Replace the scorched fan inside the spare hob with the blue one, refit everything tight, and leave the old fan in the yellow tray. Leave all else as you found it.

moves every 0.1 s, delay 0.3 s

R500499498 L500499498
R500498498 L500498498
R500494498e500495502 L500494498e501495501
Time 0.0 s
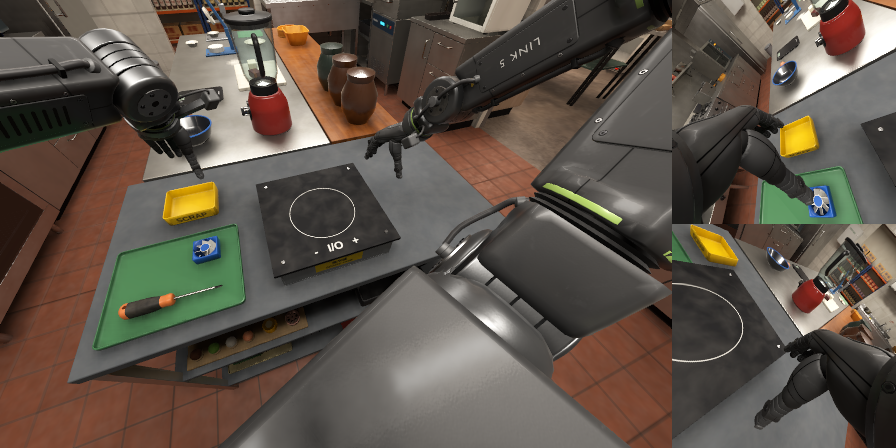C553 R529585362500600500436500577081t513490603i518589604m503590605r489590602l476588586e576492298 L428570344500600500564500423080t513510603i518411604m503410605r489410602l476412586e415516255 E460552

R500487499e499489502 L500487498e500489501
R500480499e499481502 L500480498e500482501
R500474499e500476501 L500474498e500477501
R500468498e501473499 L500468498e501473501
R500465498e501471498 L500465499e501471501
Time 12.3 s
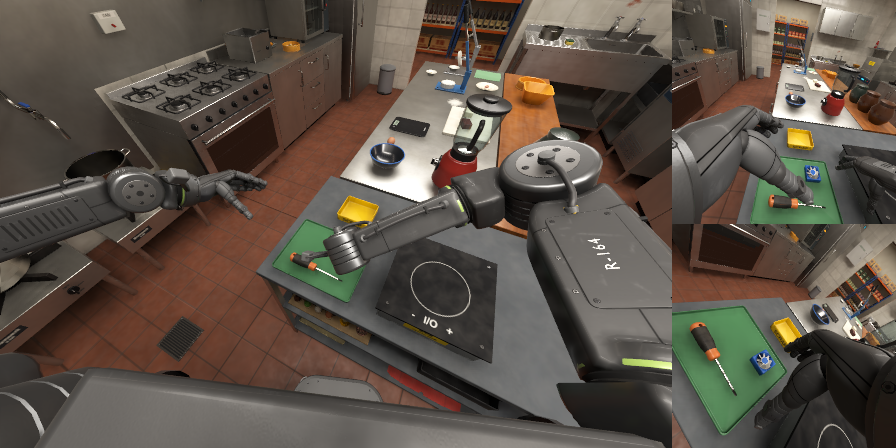C552 R505630328500600500511500599081t513490603i518589604m503590605r489590602l476588586e569551305 L455590340576565492490500401080t513510603i518411604m503410605r489410602l476412586e374551261 E506552

B504549450
B504552447
B505552447
B504550449
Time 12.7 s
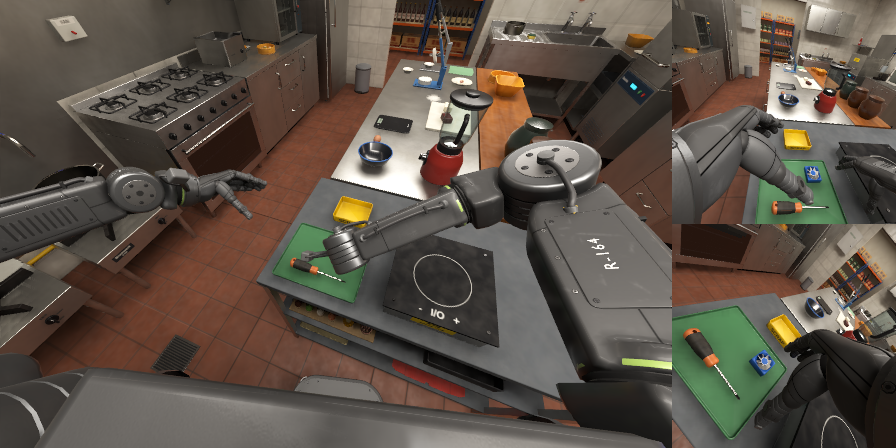C552 R505630328500600500511500599081t513490603i518589604m503590605r489590602l476588586e570551306 L455590340576565492490500401080t513510603i518411604m503410605r489410602l476412586e376551259 E506552

B504545454
B503537462
B502527472
B500516483
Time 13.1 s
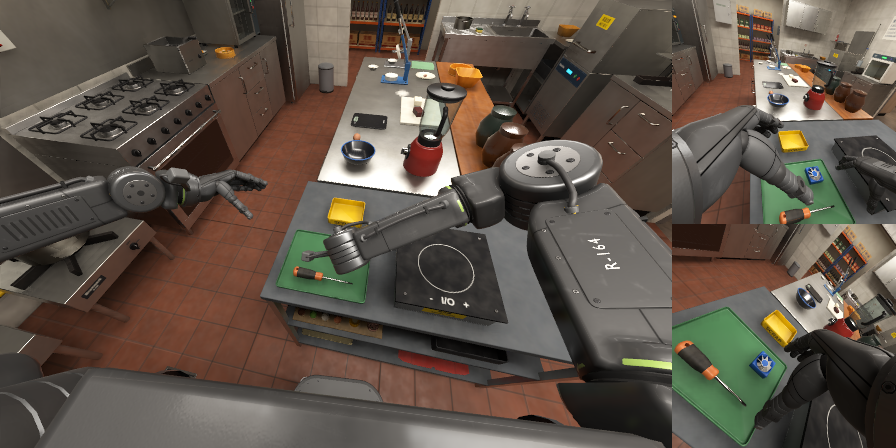C552 R505630328500600500511500599081t513490603i518589604m503590605r489590602l476588586e571551306 L456590340576565492490500401080t513510603i518411604m503410605r489410602l476412586e377550259 E506552

hold
hold
hold
R500500499
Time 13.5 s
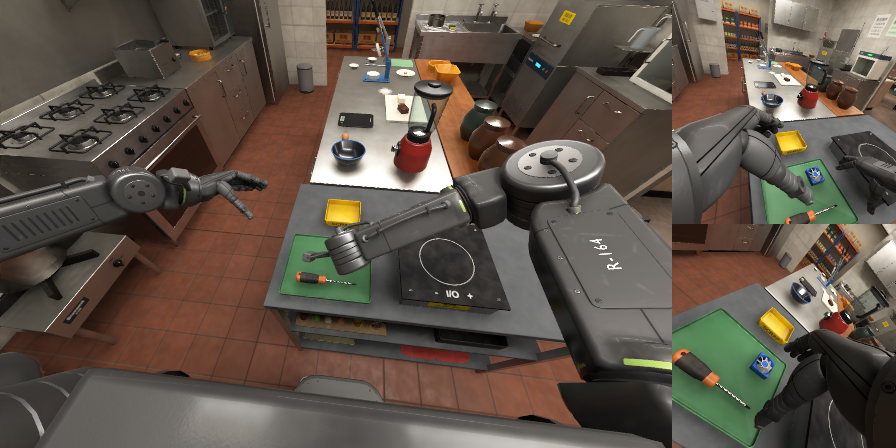C552 R506630327500600500511500599081t513490603i518589604m503590605r489590602l476588586e572551304 L457590340576565492490500401080t513510603i518411604m503410605r489410602l476412586e376550261 E506551

hold
hold
hold
hold
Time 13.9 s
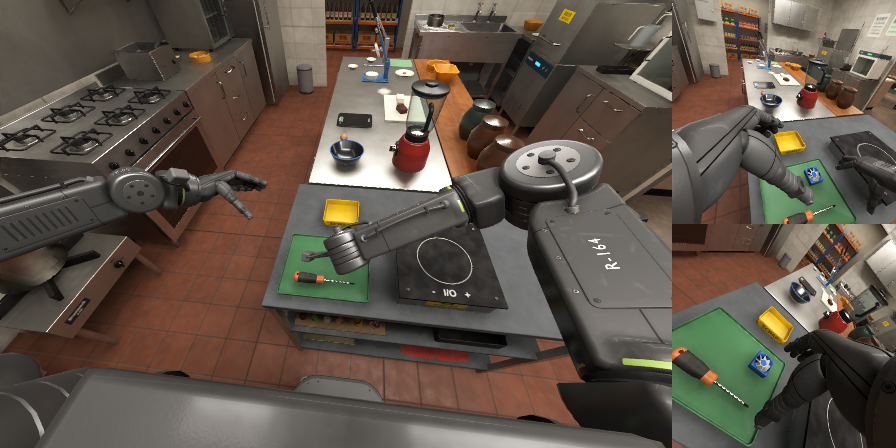C552 R505630328500600500511500599081t513490603i518589604m503590605r489590602l476588586e569551305 L455590340576565492490500401080t513510603i518411604m503410605r489410602l476412586e374551262 E506552

hold
hold
hold
hold
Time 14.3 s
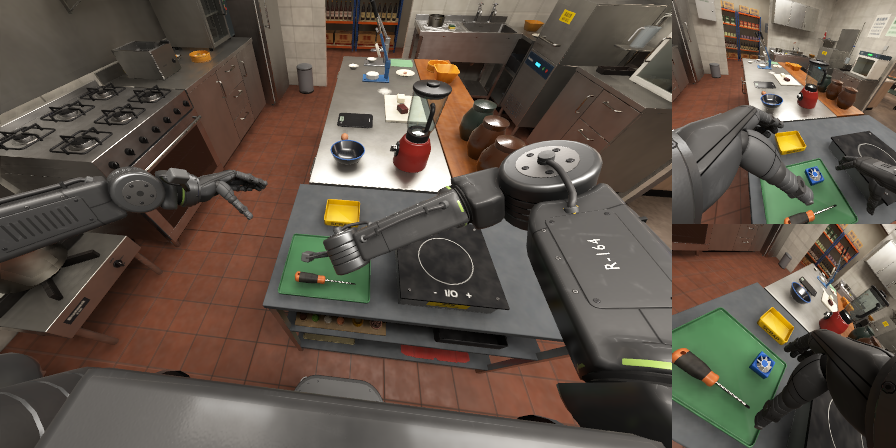C552 R505630328500600500511500599081t513490603i518589604m503590605r489590602l476588586e570551305 L456590340576565492490500401080t513510603i518411604m503410605r489410602l476412586e375551261 E506551

hold
Rr500497501
Ri501500500m501500500r500480500l501490505
Ri502500500r501451484l504464503
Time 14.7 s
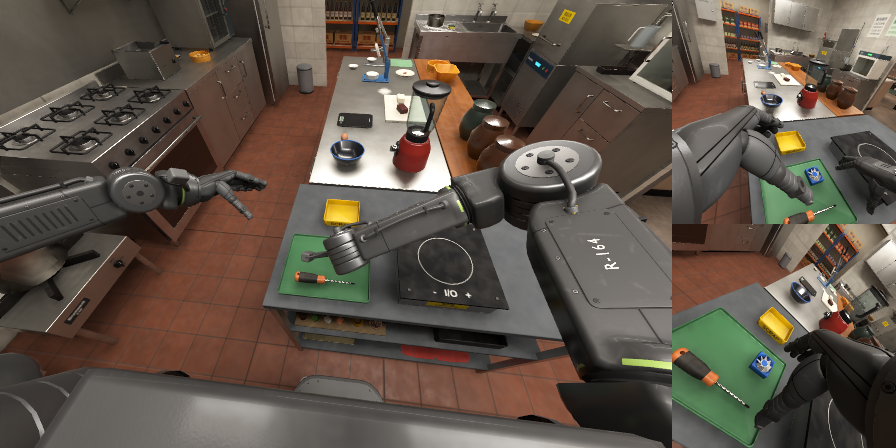C552 R505630328500600500511500599081t513490603i518589604m503590605r489590602l476588586e570551305 L456590340576565492490500401080t513510603i518411604m503410605r489410602l476412586e374551262 E506552

Rm502500500r502449462l506447484
Rr502465456l505456462
Rr501489470
Rr501499489
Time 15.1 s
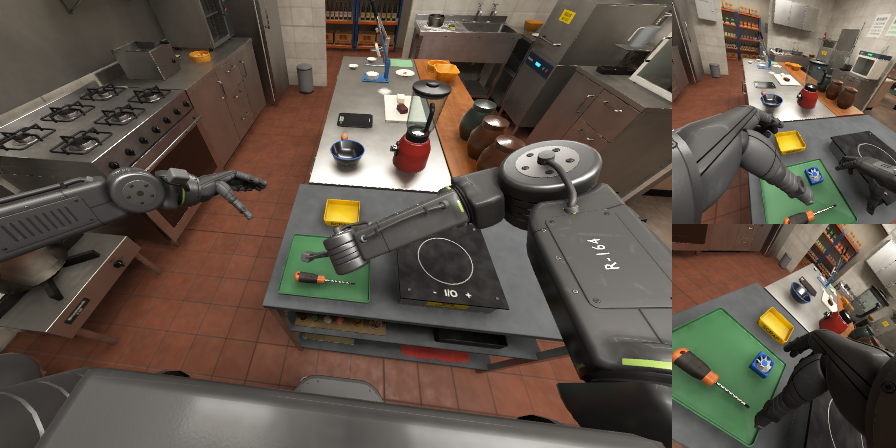C552 R505630328500600500511500599081t513490603i519589604m504590605r490555597l479565592e570551305 L456590340576565492490500401080t513510603i518411604m503410605r489410602l476412586e374551262 E506552

Rr500500498
R498505499t500503501i500493501m500496500r500501496l500501496
R488522500t500509501i500488501m500491500
R476540501500501500500t500511501i500486501m500488500
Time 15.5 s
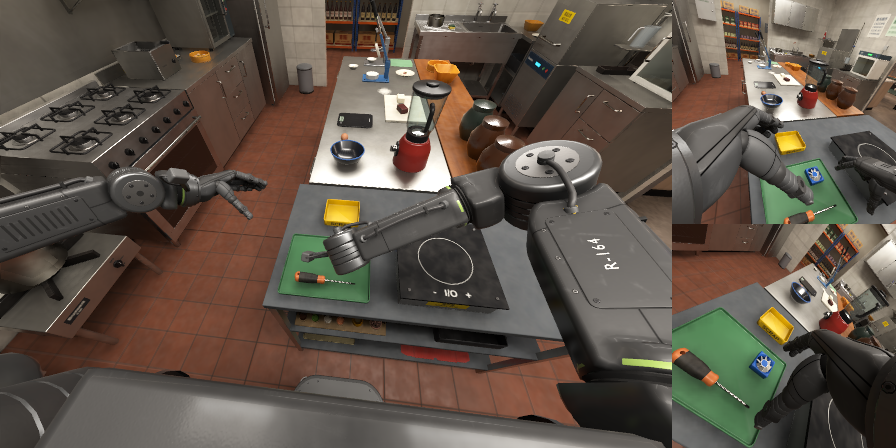C552 R505630328500600500511500599081t513489603i520589604m505590605r492533559l482532554e570551305 L456590340576565492490500401080t513510603i518411604m503410605r489410602l476412586e374551262 E506551

R468553502t500511500i500490500m500488500e460543501
R464558502t500510500i500496500m500494500e455545498
R463559502501501501500t500505500i500497500m500495500e459554491
R467554501501501501500t500509500i500496500m500496500e467558486
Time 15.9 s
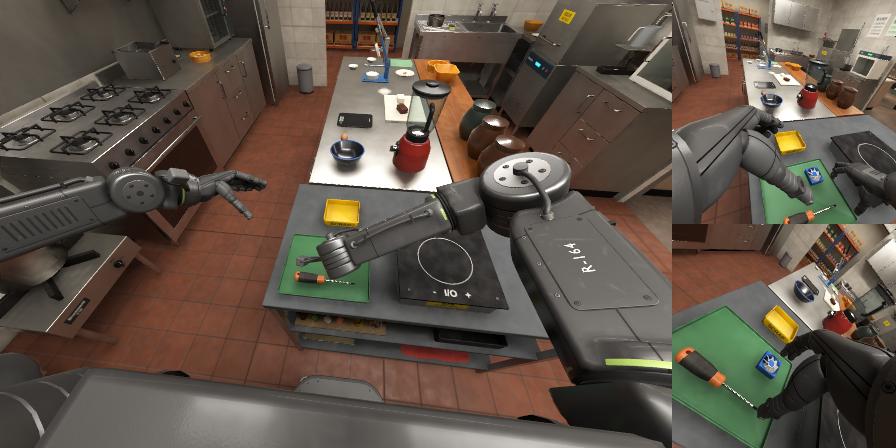C552 R500638328501600500511500599067t513499605i520576606m505580605r492534555l482533550e566556306 L456590340576565492490500401080t513510603i518411604m503410605r489410602l476412586e374551262 E506552

R478537500t500501500i501500500m500499500e480544487
Ri500501500m500499500
R497507499t500498500i500501500m500499500
hold
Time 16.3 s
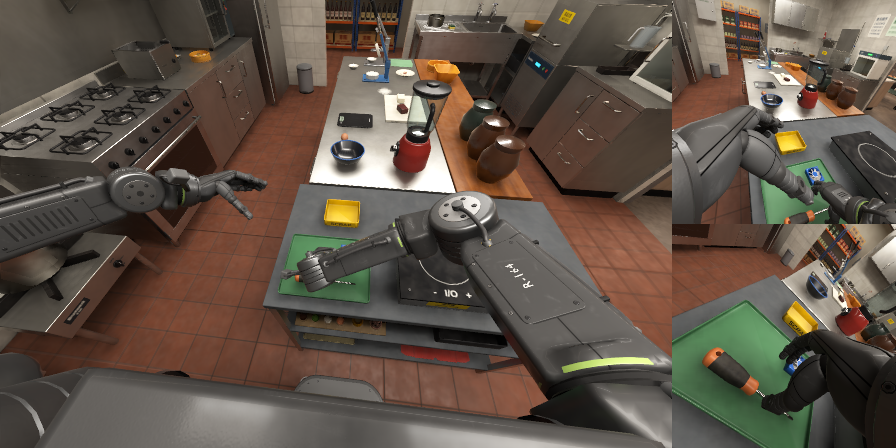C552 R489656329501600500512500599052t513508605i520571605m505573605r492534555l482533550e553572304 L456590340576565492490500401080t513510603i518411604m503410605r489410602l476412586e375551261 E506551

hold
hold
hold
hold
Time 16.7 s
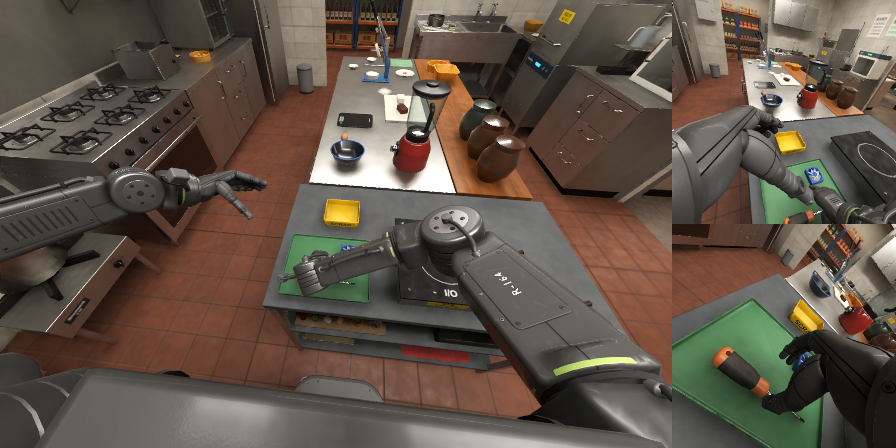C552 R487659330500600500512500599053t513507605i520572605m505572605r492534555l482533550e550578302 L456590340576565492490500401080t513510603i518411604m503410605r489410602l476412586e375551262 E506552

R502500498
hold
hold
R502499499
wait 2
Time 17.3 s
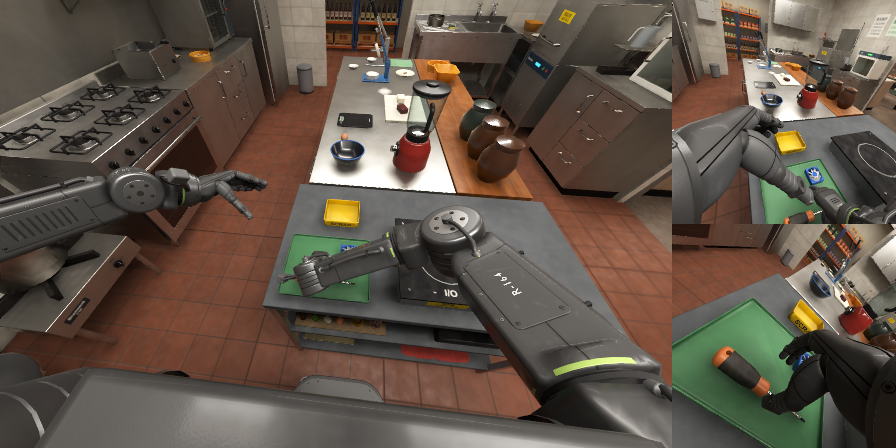C552 R487660329500600500512500599053t513507605i520572605m505572605r492534555l482533550e551578302 L456590340576565492490500401080t513510603i518411604m503410605r489410602l476412586e375551262 E506552

hold
R501514499e500517493
R501528499e500533486
R501534498e500540481
R501531498e500537481
R501526498e500532482
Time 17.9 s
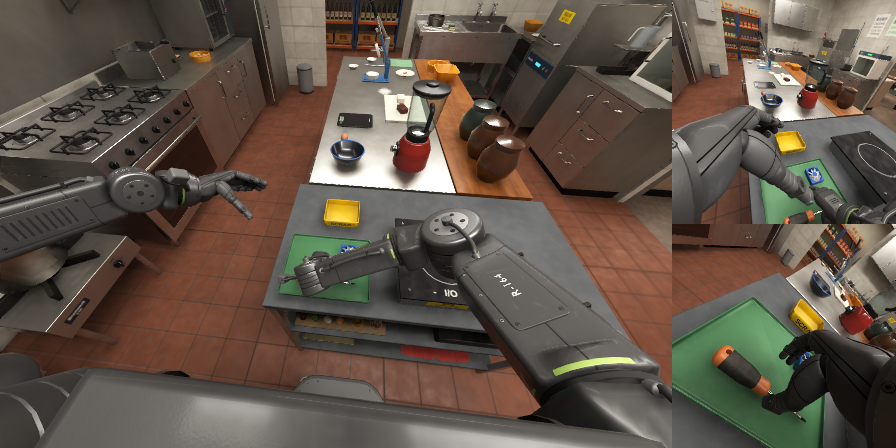C552 R488662330500600500513500599053t513507605i520572605m505572605r492534555l482533550e551579301 L456590340576565492490500401080t513510603i518411604m503410605r489410602l476412586e375551262 E506551

R501522499e499527483
R501514499e499518488
R501507499
hold
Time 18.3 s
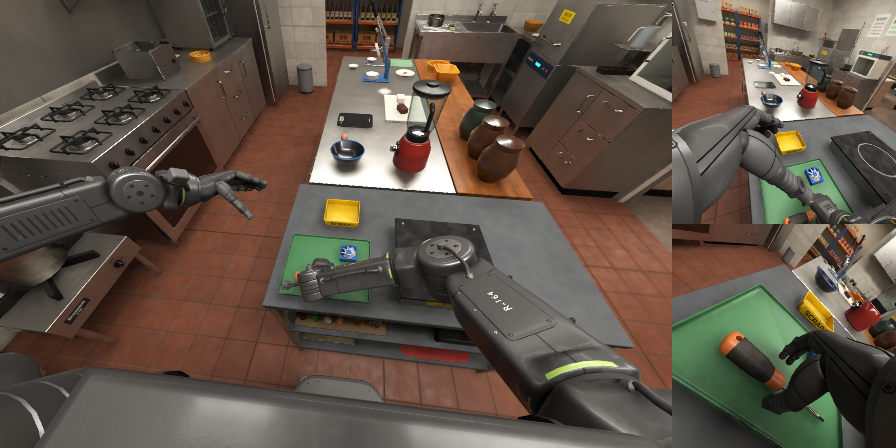C552 R488672329500600500513500599053t513507605i520572605m505572605r492534555l482533550e551591296 L456590340576565492490500401080t513510603i518411604m503410605r489410602l476412586e375550262 E506552

hold
hold
Rt500503500i500498500m500497500
Rt500505500i500496500m500495500
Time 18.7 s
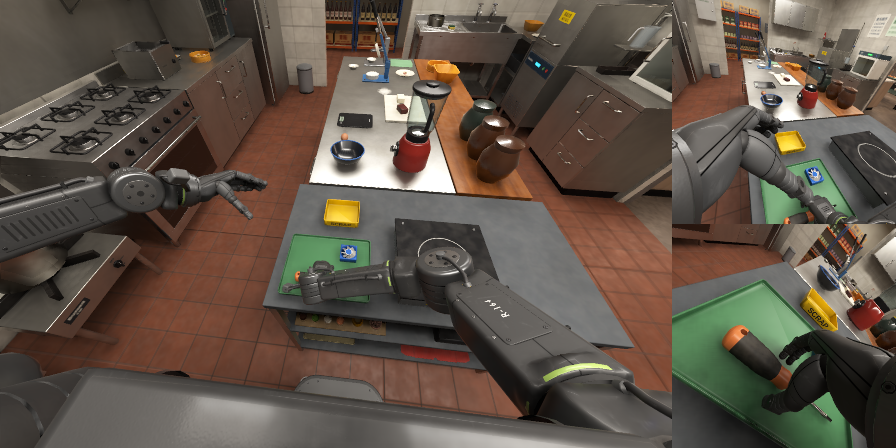C552 R488675329500600500512500599053t513507605i520572605m505572605r492534555l482533550e551595293 L456590340576565492490500401080t513510603i518411604m503410605r489410602l476412586e375551262 E506551

Ri500496500m500495500
Rt500505500i500495500m500495500
Rt500504500i500495500m500495500
Rt500504500i500495500m500495500
Rt500504500i500495500m500495500
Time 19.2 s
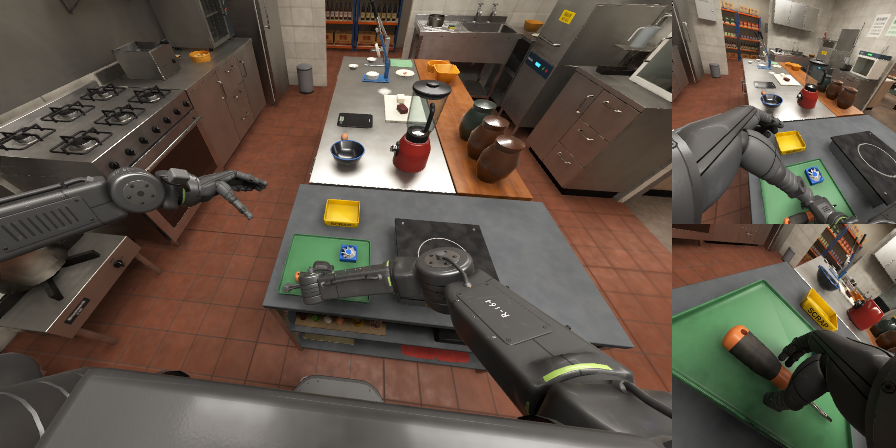C552 R488675329500600500512500599044t513511605i520568606m505567605r492534555l482533550e551595293 L456590340576565492490500401080t513510603i518411604m503410605r489410602l476412586e375551262 E506552

Rt500504500i500495500m500495500
Rt500504500i500494500m500495500
Rt499504500i500494500m500495500
Rt499504500i500494500m500495500
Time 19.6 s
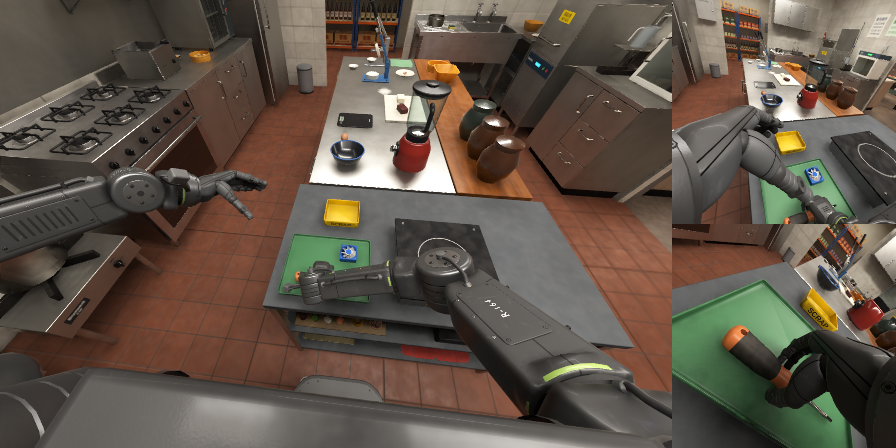C552 R488675329500600500512500599034t513515605i520562606m505561605r492534555l482533550e551595293 L456590340576565492490500401080t513510603i518411604m503410605r489410602l476412586e375551262 E506552

Rt500505500i500494500m500495500
Rt500505500i500494500m500494500
Rt500503499i500498499m500498499
Rt501511497i499496498m500496498r500500499l500500499
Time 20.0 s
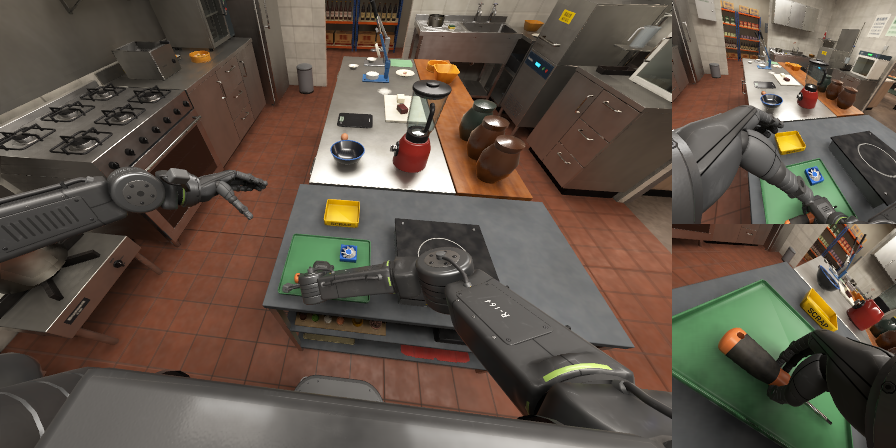C552 R488675329500600500512500599024t512519605i520556606m505556606r492534555l482533550e551595293 L456590340576565492490500401080t513510603i518411604m503410605r489410602l476412586e375551262 E506551

Rt502518494i499493497m500494496r500500497l500500498
Rt502520494i499492497m500492496l501500498
Ri499491498m499491497l501500498
Rm499491497r500500498l501501498
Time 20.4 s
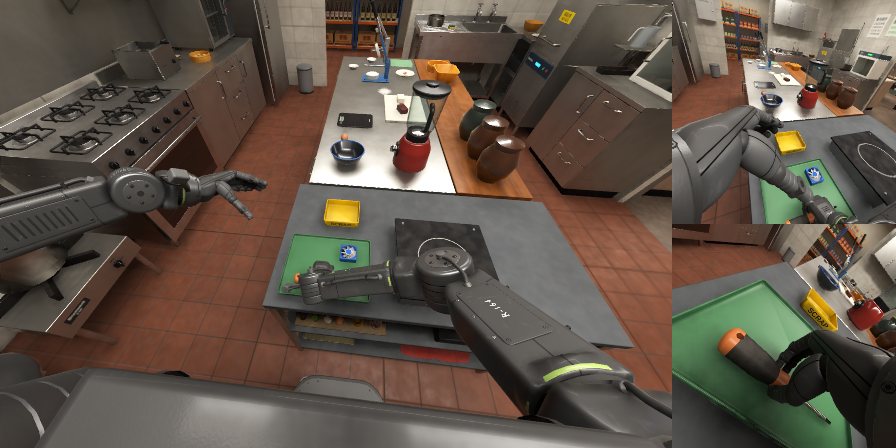C552 R488675329500600500512500599021t513520604i520554605m505554605r492534555l482533550e551595293 L456590340576565492490500401080t513510603i518411604m503410605r489410602l476412586e375551262 E506552

Ri499491497r500500498
Rr500500498l500500498
hold
Rr500500498l500500498
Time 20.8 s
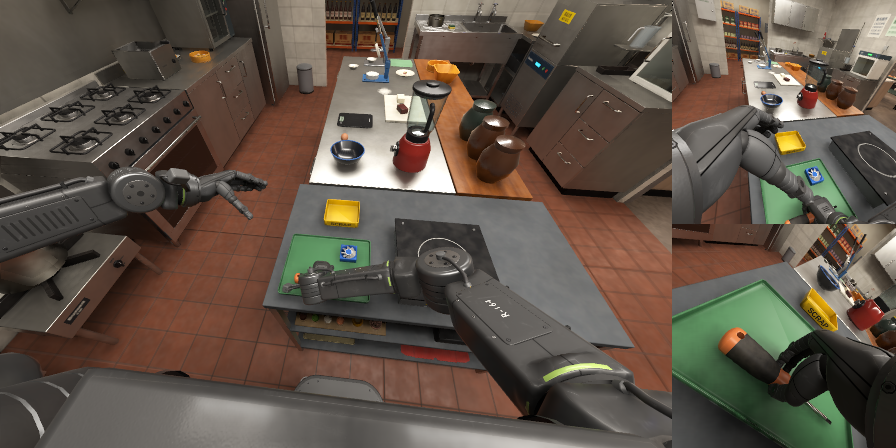C552 R488675329500600500512500599020t513522604i520554606m505554605r492534552l483533547e551595293 L456590340576565492490500401080t513510603i518411604m503410605r489410602l476412586e375551262 E506551

hold
Lr500501500
Rr500501498l500501498 Li501500500m501500500r500517501l501507503
Li502500500r501544489l503531505
Lm502500500r502554464l506551489
Lr502539456l505547465
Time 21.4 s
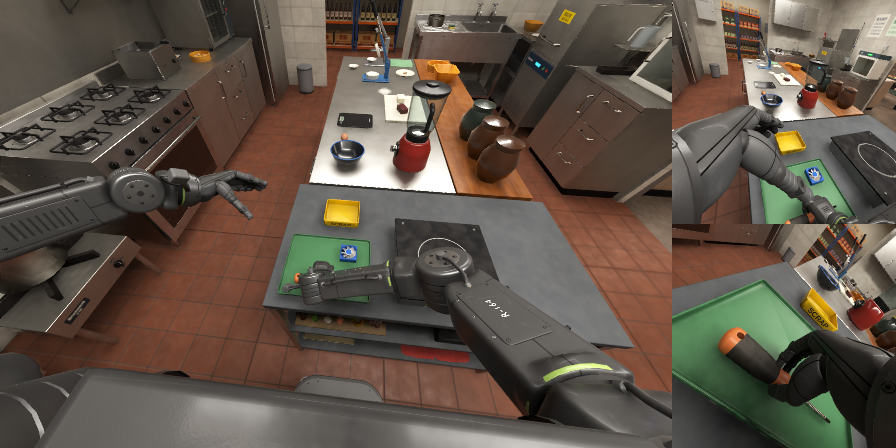C552 R488675329500600500512500599020t513521604i520553605m505554605r492534549l482534545e551595293 L456590340576565492490500401080t513510603i518411604m503410605r489410602l476412586e375551262 E506551

Ll504525460
Rr500501499 Ll501505475
Ll500500493
R501497499 L503499498t500498501i500505501m500503500r500499496l500499497
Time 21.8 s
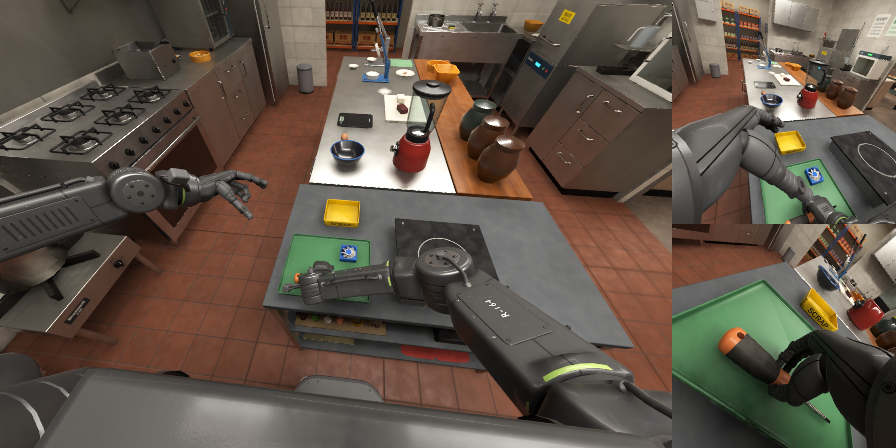C552 R488675329500600500512500599020t513521604i520553605m505554605r492535548l482535543e551595293 L456590340576565492490500401080t513510603i520411604m505410605r491465572l481463577e375551262 E506552

R501487499 L510501498t500492501i500511501m500508500
R502475499 L518503499500500499500t500489501i500514501m500512500
R504464500 L525504499t500488501i500512500m500512500
R508458501500500502500e519480512 L528505499500501498500t500490500i500504500m500510500
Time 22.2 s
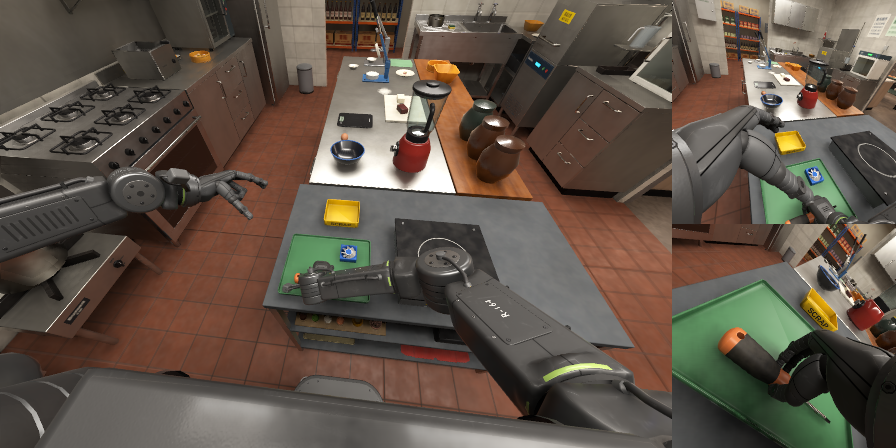C552 R488675329500600500512500599020t513521604i520553605m505554605r492536547l482535543e551595293 L456590340576565492490500401080t513510603i520412605m505411605r492467558l482468552e375551262 E506551

R514452503500500507500e532477512 L529505499t500495500i500503500m500505500
R521449504501500513500e546475509 L528505499t500499500i501500500m500501500
R527446506502500517500e557475504 L528505498500500498500t500489500i500507500m500505500r500500499l500500499
R531443507502500520500e562474498 L529505498t500498500i500501500m500501500r500499500l500501500
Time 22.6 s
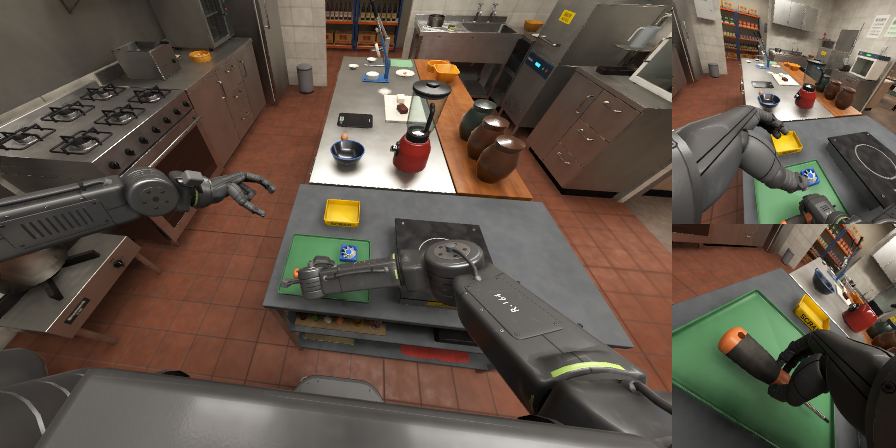C552 R488665330499600500512500599020t513521604i520553605m505554605r492536547l482535543e555591295 L462592340576564492489500401059t513497605i520427605m505425605r492467555l482467550e376549266 E506552

R532442507502500521500e563474492 L529505498500500498500t500489500i499505500m500506500r500500499l500500499
R533441508502499521500e562474487 L528505499t500503500i500498500m500499500r500500501l500500501
R533442508502499520500e560475482 L528505499500500498500i500498500
R533443508502499520500e557476478 L528505499
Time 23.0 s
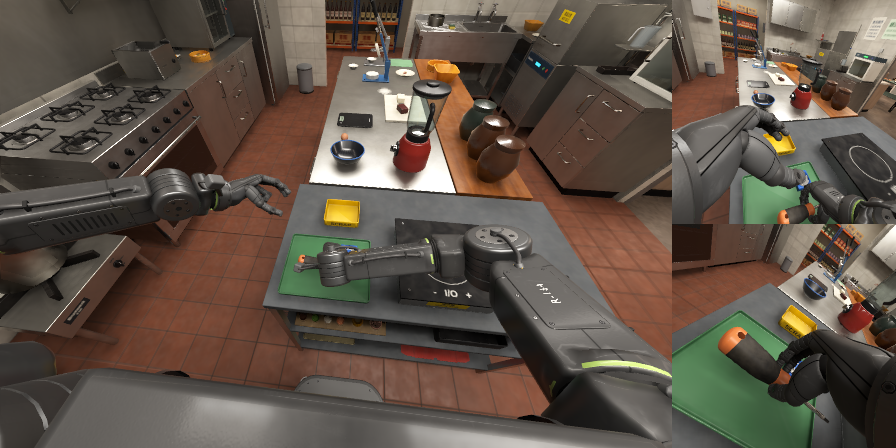C552 R495648332484599502513500599020t513521604i520553605m505554605r492536547l482535543e572583297 L471593340577563491489500401048t513490605i520430606m505429605r492466555l482467550e379548273 E506552

R533443508502500520500e553476475 L528505499500500498500
R531446507502500520500e548477473 L526505499
R523460505502500515500 L519503499
R513477502 L511501499500500499500
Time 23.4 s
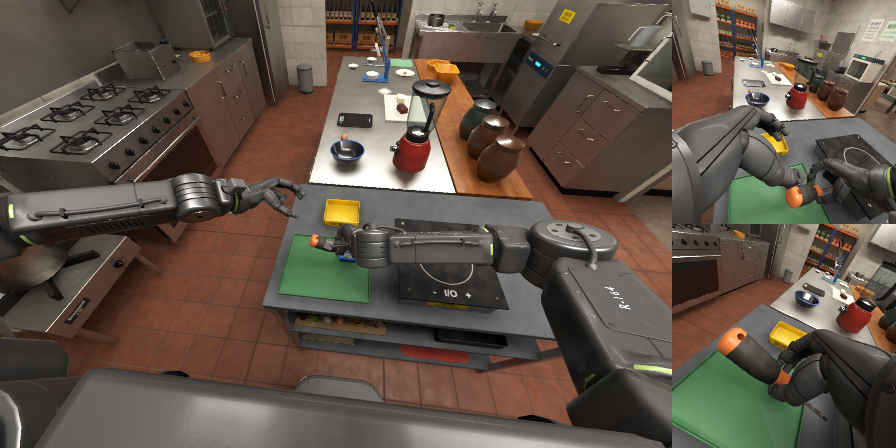C552 R504630335462592504512501599020t513521604i520553605m505554605r492536547l482535543e591575292 L479595340578561491489500401051t513492605i520429606m505428605r492466556l482467550e382550280 E506552

Lt500501500
hold
hold
hold
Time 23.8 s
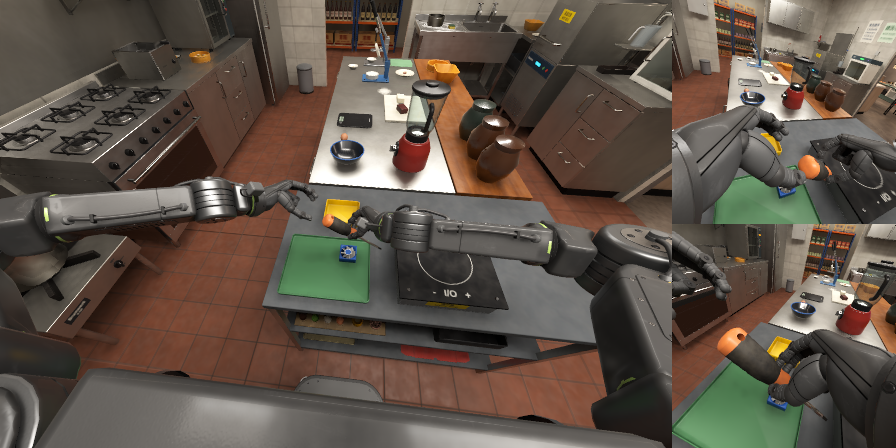C552 R511616337446584506512501599020t513521604i520553605m505554605r492536547l482535543e603570285 L486597340579560491489500401052t513493605i520428606m505428605r492466556l482467550e384554284 E506551

R501499499
hold
B500498500
B501493500
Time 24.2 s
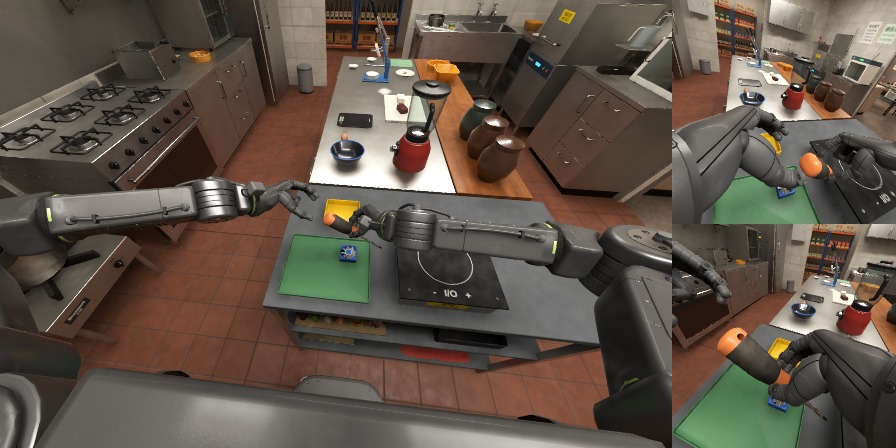C552 R512615337445583506512500599020t513521604i520553605m505554605r492536547l482535543e604569285 L486597340580560491489500401052t513493605i520428606m505428605r492466556l482467550e385554285 E506551

B502485500
B503477500
B505469500
B506462499
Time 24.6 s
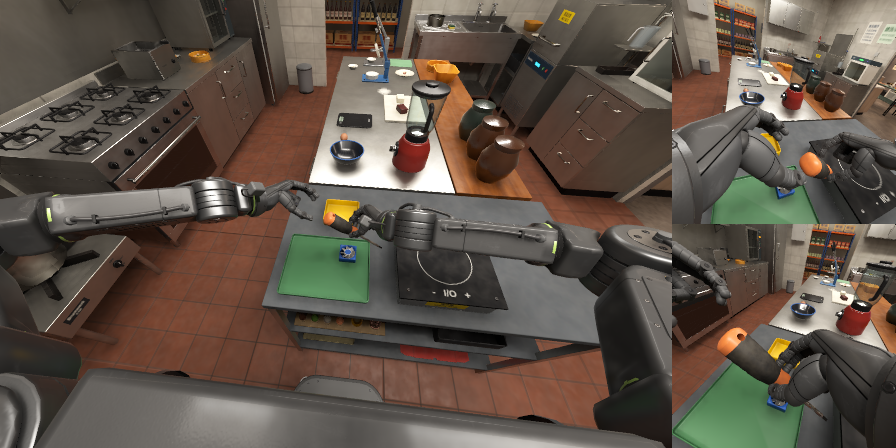C552 R512615337445584506512500599020t513521604i520553605m505554605r492536547l482535543e605569285 L486597340580560491488500401052t513493605i520428606m505428605r492466556l482467550e386554285 E506552

B506456499
B507450499
B508445500
B508441500
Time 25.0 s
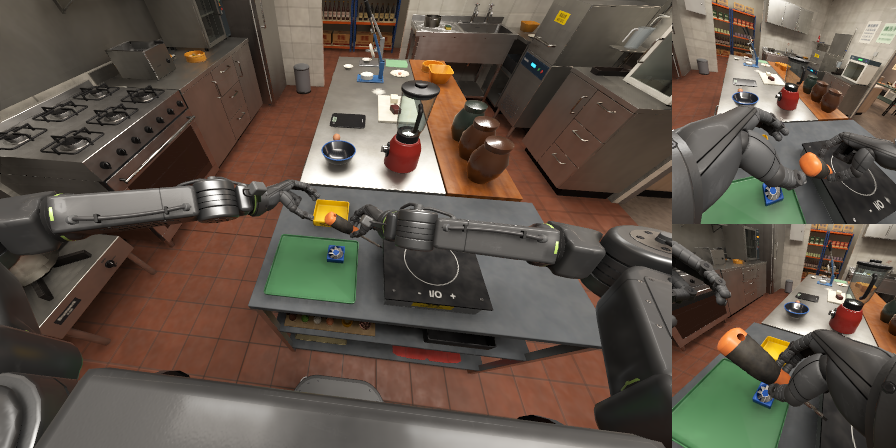C552 R513615337445584506512500599020t513521604i520553605m505554605r492536547l482535543e605569284 L487597340580560490488500401052t513493605i520428606m505428605r492466556l482467550e386554285 E506552

B509437499
B509434499
B510433499
B510432499
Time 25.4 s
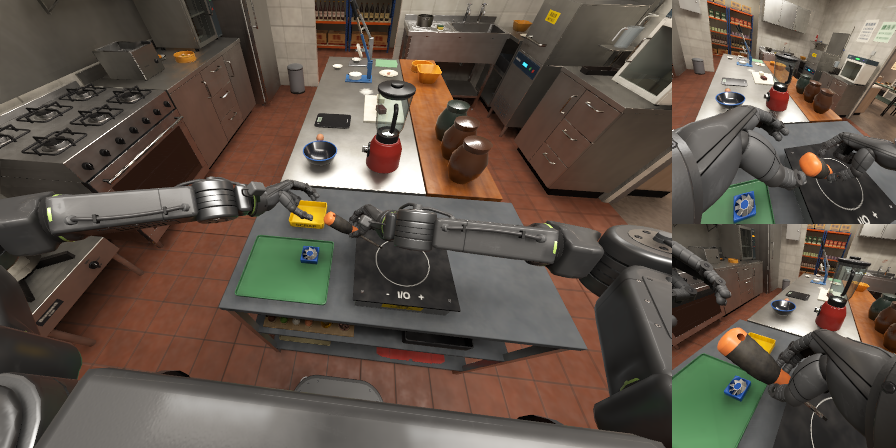C552 R512615337445584506512500599020t513521604i520553605m505554605r492536547l482535543e604569284 L486597340580560491488500401052t513493605i520428606m505428605r492466556l482467550e386554285 E506552

B510432500
B509433500
B509436499
B509439499
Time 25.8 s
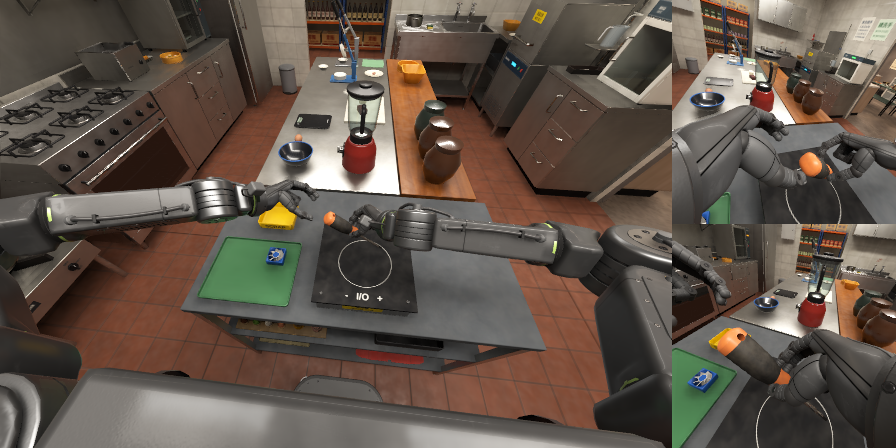C552 R512615337445583506512501599020t513521604i520553605m505554605r492536547l482535543e603569285 L486597340579560491489500401052t513493605i520428606m505428605r492466556l482467550e385554285 E506552

B508442499
B507447500
B507453500
Ri498492498m500490496 B506459500
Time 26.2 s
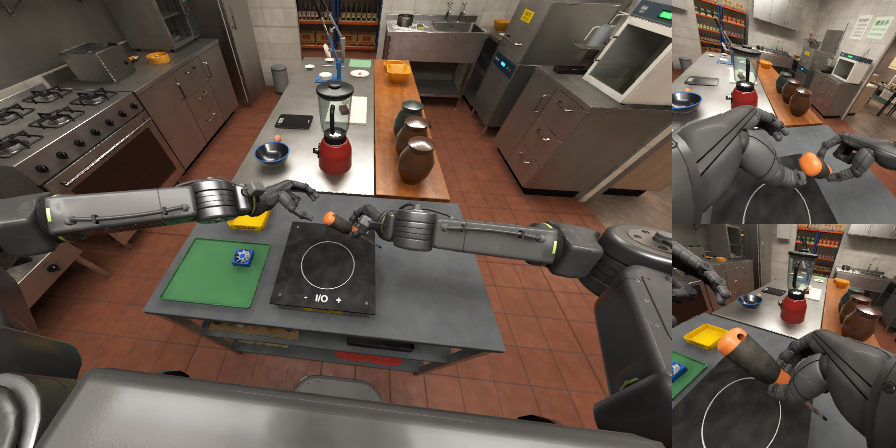C552 R512615337445583506512500599020t513521604i520553605m505554605r492536547l482535543e603569285 L486597340579560491489500401052t513493605i520428606m505428605r492466556l482467550e384554285 E506552

B505465499
B504472499
B503480500
B501488500
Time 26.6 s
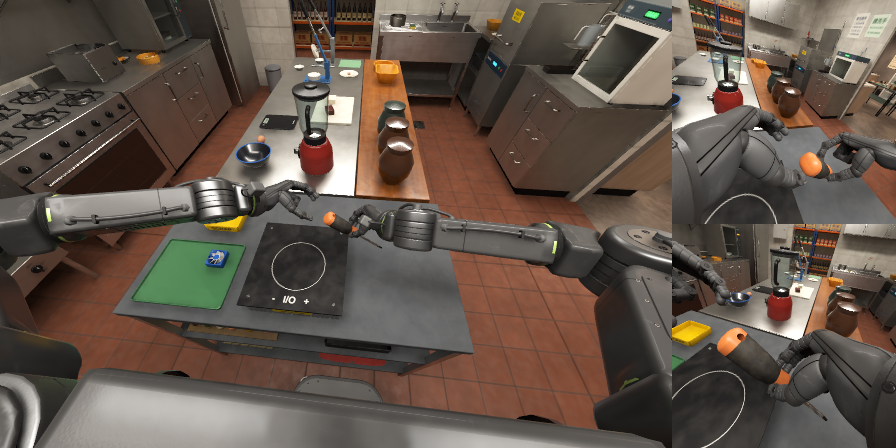C552 R512615337445583506512501599020t513521604i520553605m505554605r492536547l482535543e603569285 L486597340579560491489500401052t513493605i520428606m505428605r492466556l482467550e384554285 E506552

hold
hold
hold
hold
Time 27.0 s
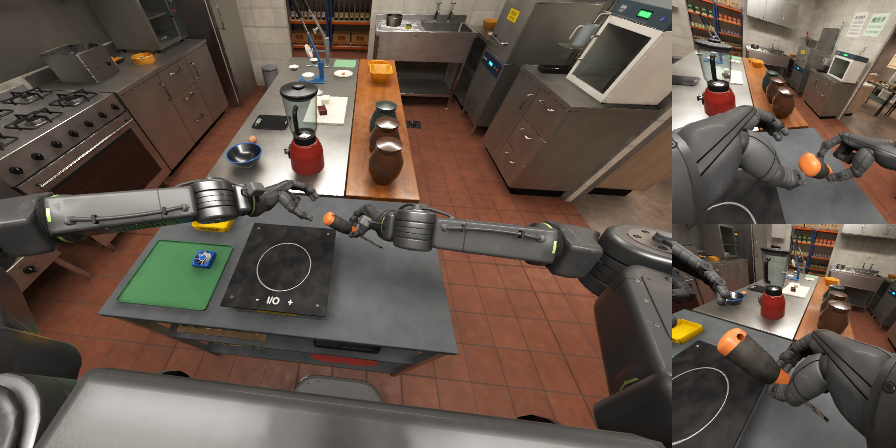C552 R511615337445583506512501599020t513522604i519553605m506554605r492536547l482535543e602569284 L485597340579560491489500401052t513493605i520428606m505428605r492466556l482467550e383554284 E506551

hold
hold
hold
hold
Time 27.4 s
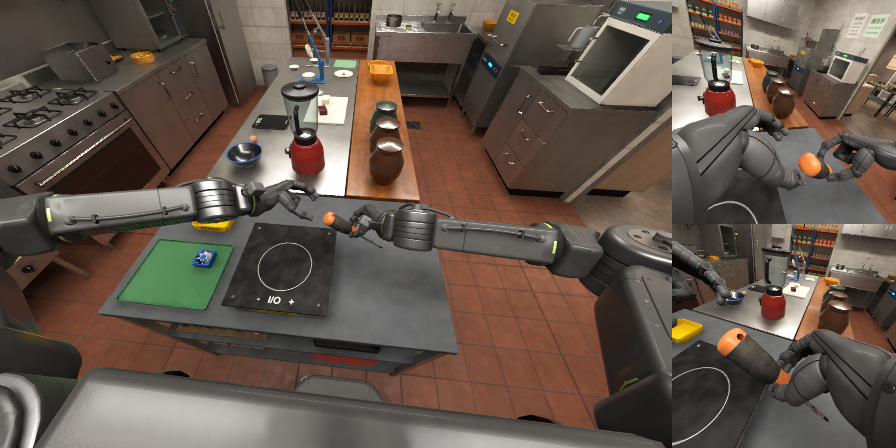C552 R512615337445584506512500599020t513521604i519553605m506554605r492536547l482535543e604569285 L486597340580560491489500401052t513493605i520428606m505428605r492466556l482467550e386554285 E506552

hold
L511507493502498503500
L522513489503497506500
L528517488503496505500
